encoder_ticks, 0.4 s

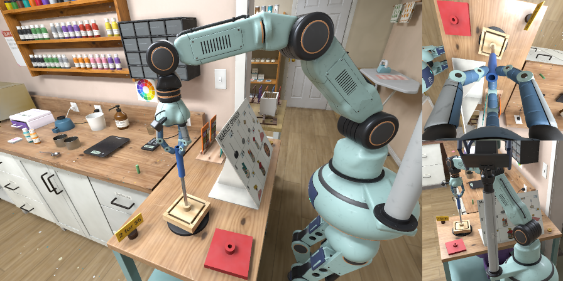R joints -30 34 62 -2 80 52, 522 293 299, -1 0 -100, 92 -38 -1, 14, tips 0 -16 146, 13 7 146, -13 7 146. Torso joints 315. Base. Camera 239 721 603, 33 -81 -49, -93 -35 -5
1710,2438,2750,2027,2962,2645,14,0,-16,146,13,7,146,-13,7,146,315,0,0,2048

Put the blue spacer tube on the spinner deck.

1712,2450,2812,2026,2889,2646,0,0,0,138,-4,-7,134,5,-6,134,315,0,0,2048
